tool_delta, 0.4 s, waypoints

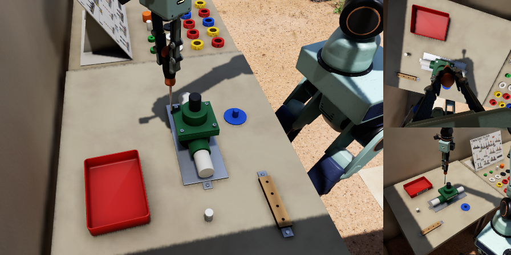R -51 437 607, 0 100 -1, -68 1 74, 32. Base. Camera 717, 0 74 67, 100 -1 0

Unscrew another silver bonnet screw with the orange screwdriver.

R511479502499500604492 B500500500
